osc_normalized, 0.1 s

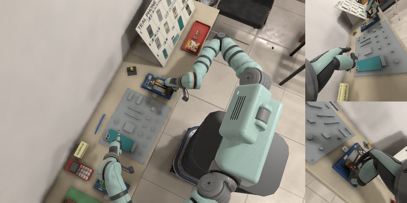R 422 -143 23, 1 2 -100, 100 1 1, 10, tips 15 23 90, 15 54 92, 5 36 56. L 501 249 115, 0 0 -100, -49 87 0, 0, tips 26 -68 76, 22 -117 86, 5 -34 53. Base. Camera 307 298 1257, 13 -26 -96, -91 -42 0

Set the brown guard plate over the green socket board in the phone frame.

[-0.001, 0.010, -0.010, 0.000, 0.028, 0.015, 1.00, 0.000, 0.000, 0.000, 0.000, 0.000, 0.000, 0.000, 0.000, 0.000, 0.000, 0.000, 0.000, 0.000, 0.000, 0.000, 1.00, 0.000, 0.000, 0.000, 0.000, 0.000, 0.000, 0.000, 0.000, 0.000, 0.000, 0.000, 0.000]
